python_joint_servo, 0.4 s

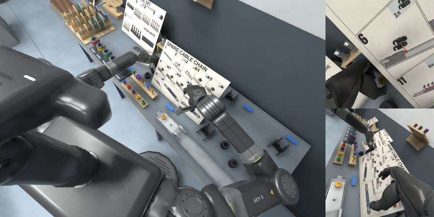R joints 52 45 -55 129 47 -70 32, 410 -79 210, 14 11 -99, 76 63 17, 76, tips 15 1 124, 24 92 126, 7 92 125, -10 41 66, -22 39 60. L joints 55 29 -55 52 60 -46 -6, 643 250 22, 0 0 -100, -94 35 0, 25, tips 15 -19 124, 15 -75 125, 6 -44 74, -10 -41 66, -21 -40 59. Torso joints 397. Base. Camera 48 -164 817, 39 25 -88, 49 -87 -3
right.servo_j([0.904, 0.790, -0.966, 2.250, 0.824, -1.218, 0.567])
right.gripper.move(0.076)
right.move_thumb(0.015, 0.001, 0.124)
right.move_index(0.024, 0.092, 0.126)
right.move_middle(0.007, 0.092, 0.125)
right.move_ring(-0.010, 0.041, 0.066)
right.move_little(-0.022, 0.039, 0.060)
left.servo_j([0.952, 0.503, -0.960, 0.912, 1.050, -0.803, -0.103])
left.gripper.move(0.025)
left.move_thumb(0.015, -0.019, 0.124)
left.move_index(0.015, -0.075, 0.125)
left.move_middle(0.006, -0.044, 0.074)
left.move_ring(-0.010, -0.041, 0.066)
left.move_little(-0.021, -0.040, 0.059)
torso.move(0.397)
base.move(0.000, 0.000, 0.000)

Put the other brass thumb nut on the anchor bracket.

right.gripper.move(0.077)
right.move_little(-0.021, 0.039, 0.060)
left.servo_j([0.946, 0.492, -0.959, 0.890, 1.052, -0.788, -0.117])
left.gripper.move(0.023)
left.move_thumb(0.015, -0.021, 0.124)
left.move_index(0.015, -0.073, 0.125)
left.move_middle(0.006, -0.043, 0.073)
